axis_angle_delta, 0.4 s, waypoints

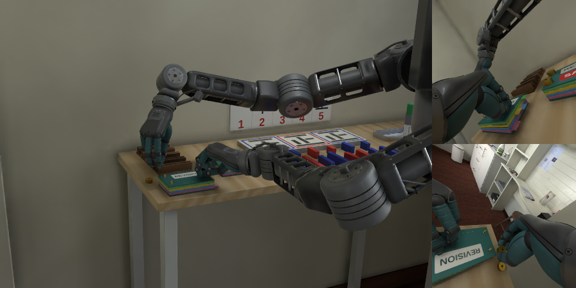R 710 -134 67, 1 1 -100, 38 93 2, 10, tips 15 35 124, 24 61 125, 6 60 125, -10 43 56. L 594 -129 37, 57 -34 -74, -64 39 -67, 0, tips 15 -47 121, 25 -51 125, 4 -48 124, -10 -43 56. Base. Camera 578 1203 541, -1 -95 -30, -100 1 2

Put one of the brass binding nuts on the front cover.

right position: 0.0 0.3 -0.7; rotation: -0.08 -0.08 0.99 1.8; gripper: 0.0; thumb: 0.1 0.7 -0.2; index: -0.2 -0.4 -0.1; middle: 0.0 -0.3 -0.1; ring: 0.0 0.0 0.0
left position: 0.0 0.0 -0.2; rotation: 0.16 0.92 0.37 0.2; thumb: 0.0 0.0 0.0; index: -0.2 0.6 -0.2; middle: 0.1 0.3 -0.1; ring: 0.0 0.1 0.4
base: 0.0 0.0 0.0
